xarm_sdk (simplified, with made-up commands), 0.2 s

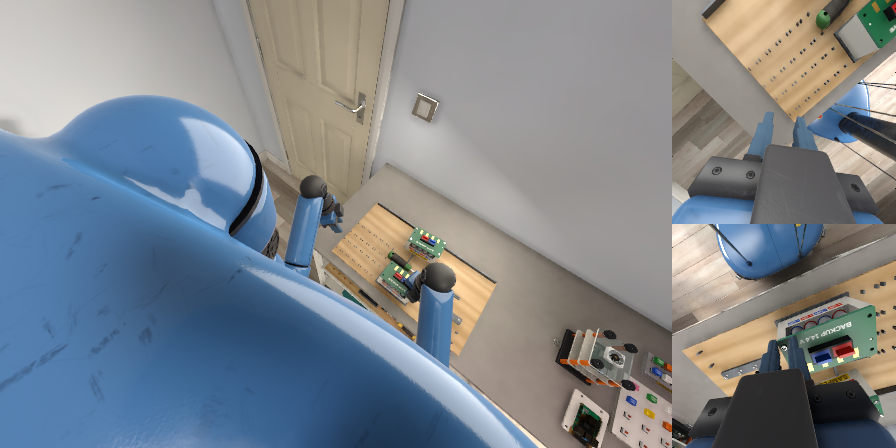R 361 -49 96, 0 0 -100, 21 98 0, 16. L 377 293 155, 20 -26 -95, -78 -62 0, 30. Base. Camera 79 43 874, 36 32 -88, 66 -75 0
right.set_servo_cartesian([360.9, -49.0, 95.5, -180.0, -0.1, 167.8])
right.set_gripper_position(140)
left.set_servo_cartesian([377.2, 292.9, 155.1, 179.9, -19.0, -51.7])
left.set_gripper_position(275)
base.move(0.0, 0.0, 0.0)

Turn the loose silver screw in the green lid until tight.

right.set_servo_cartesian([361.0, -49.0, 95.2, -180.0, -0.1, 195.3])
right.set_gripper_position(0)
left.set_servo_cartesian([377.1, 292.9, 155.2, 179.9, -19.0, -51.7])
base.move(0.0, -0.1, 0.0)
